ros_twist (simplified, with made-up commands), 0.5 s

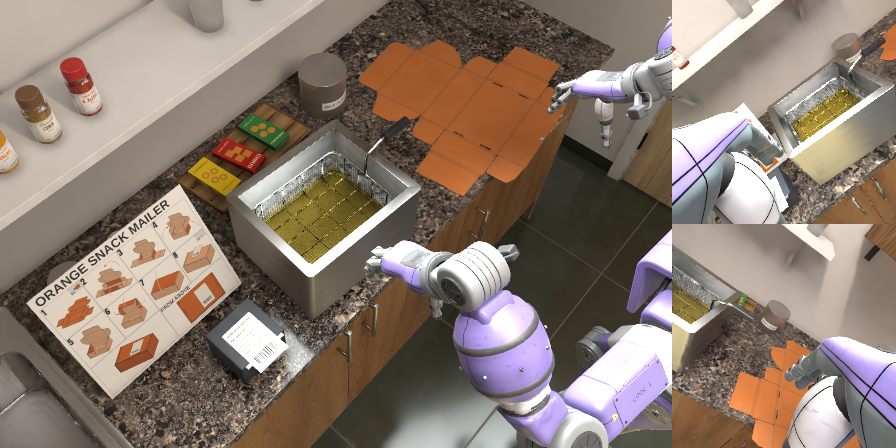R 354 27 1310, 0 0 -100, 100 0 0, 96, tips 15 -12 123, 21 106 124, 4 106 125, -13 107 122. L 325 500 1306, 0 0 -100, -100 0 0, 96, tips 15 12 123, 21 -106 124, 4 -106 125, -13 -107 122. Base. Camera 26 913 2234, 42 -37 -83, -67 -75 -1

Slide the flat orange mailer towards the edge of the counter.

right_twist: {linear: {x: 0.000, y: 0.001, z: -0.001}, angular: {x: 0.00, y: 0.00, z: 0.00}}
right_gripper: {position: 0.096}
right_thumb: {thumb_x: 0.000, thumb_y: 0.000, thumb_z: 0.000}
right_index: {index_x: 0.000, index_y: 0.000, index_z: 0.000}
right_middle: {middle_x: 0.000, middle_y: 0.000, middle_z: 0.000}
right_ring: {ring_x: 0.000, ring_y: 0.000, ring_z: 0.000}
left_twist: {linear: {x: 0.000, y: 0.000, z: 0.000}, angular: {x: 0.00, y: 0.00, z: 0.00}}
left_gripper: {position: 0.096}
left_thumb: {thumb_x: 0.000, thumb_y: 0.000, thumb_z: 0.000}
left_index: {index_x: 0.000, index_y: 0.000, index_z: 0.000}
left_middle: {middle_x: 0.000, middle_y: 0.000, middle_z: 0.000}
left_ring: {ring_x: 0.000, ring_y: 0.000, ring_z: 0.000}
cmd_vel: {linear: {x: 0.056, y: -0.117}, angular: {z: 0.041}}
